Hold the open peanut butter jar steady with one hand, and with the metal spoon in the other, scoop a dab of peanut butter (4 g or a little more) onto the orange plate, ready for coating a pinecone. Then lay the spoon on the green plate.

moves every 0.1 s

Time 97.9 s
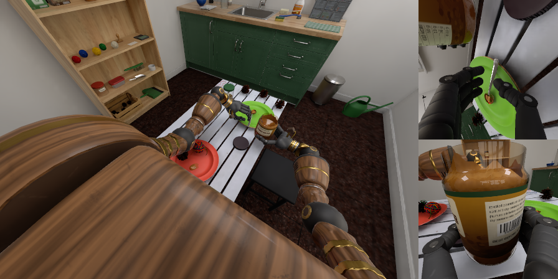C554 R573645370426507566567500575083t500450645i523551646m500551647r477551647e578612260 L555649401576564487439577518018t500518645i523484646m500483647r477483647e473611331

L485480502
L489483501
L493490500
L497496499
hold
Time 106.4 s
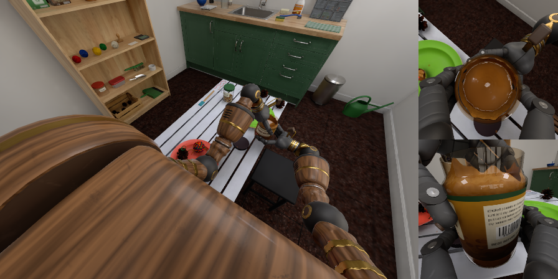C554 R573645370425507566566500575101t500441645i523560647m500560647r477560647e578611261 L574632370557582503506500400087t500552645i523453647m500448646r477449646e495620305

Rt500486500i500511500m500511500r500511500
R501500499
hold
hold
hold
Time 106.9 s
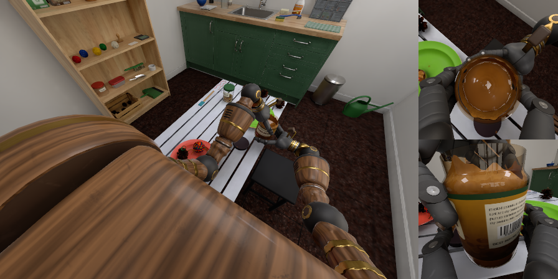C554 R573645370426507566567500575120t500431645i523568647m500568647r477568647e578611260 L575632370557582503505500400087t500552645i523453647m500448646r477449647e495620305

hold
hold
L498498500
hold
hold
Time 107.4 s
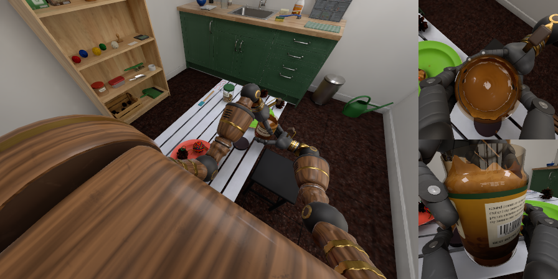C554 R573645370426507566567500575120t500430645i523568647m500568647r477568647e578611260 L574632370558582503505500400087t500552645i523453647m500448646r477449647e495620305

hold
hold
hold
R506498494 L492497505
R514496487 L483496511
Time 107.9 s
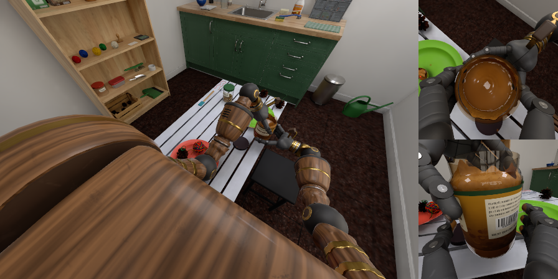C554 R574645369425507566566500575120t500430645i523568647m500568647r477568647e578612260 L573632371558582503505500400087t500552645i523453647m500448646r477449647e494620306

R523494479 L472496517
R529492473 L463497520500499500500
R532492470 L456500520
R531493472 L453501517
R525494478 L451502516
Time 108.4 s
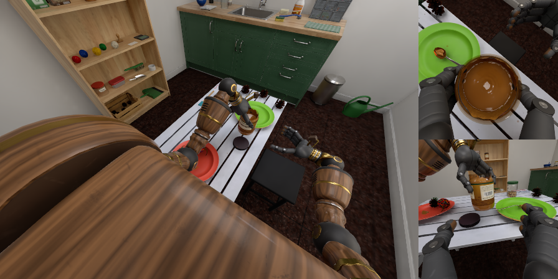C554 R591642354426508566567500575120t500430645i523568647m500568647r477568647e584618248 L550632382558582503506500400087t500552645i523453647m500448646r477449647e476623316

R517495484 L451503516500499500500
R508497492 L451503516
L450503515
L450503515500499500500
L451502515
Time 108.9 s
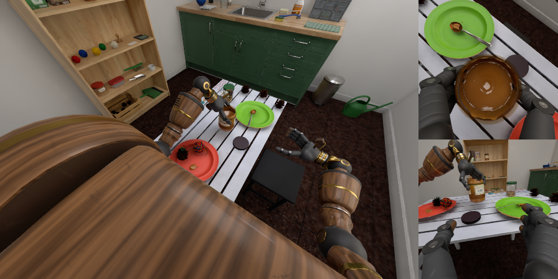C554 R594641351425507566566500575120t500430645i523568647m500568647r477568647e587619245 L523635391558582504508499400087t500552645i523453647m500448646r477449647e448622323

R499499499 L451502516
R500499500 L451503517
L452504516500499501500
R499499500 L454504515
L460505513
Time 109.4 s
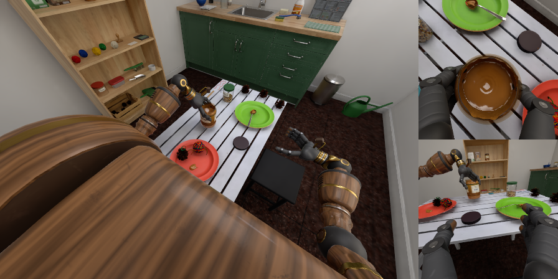C554 R594641351425507566566500575120t500430645i523568647m500568647r477568647e587619246 L497638401557582505509499400087t500552645i523453647m500448646r477449647e423612326

L468507511
L476508510
L480509508
L488509504
L494507501
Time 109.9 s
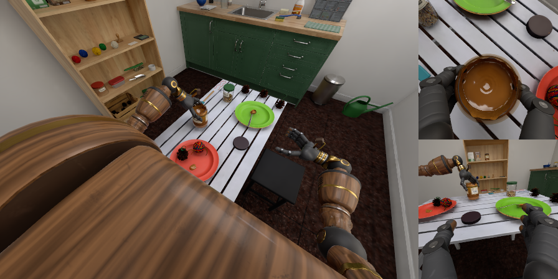C554 R594641351425507566566500575120t500430645i523568647m500568647r477568647e587619245 L486644405557582505509499400087t500552645i523453647m500448646r477449647e416608326

L499505500
L500503500
L500500499
hold
hold
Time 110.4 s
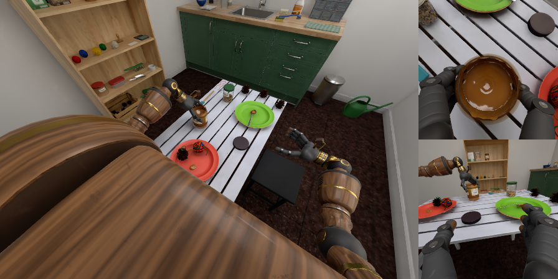C554 R594641351425507566566500575120t500430645i523568647m500568647r477568647e587619245 L486646405557582505509500400087t500552645i523453647m500448646r477449647e416609326

Lt500471497i500517499m500518500r500517500
Lt500490500i500506500m500506500r500506500
Lt500501500i500499500m500499500r500499500
Lt500502500i500498500m500498500r500498500
Lt500503500i500497500m500497500r500497500
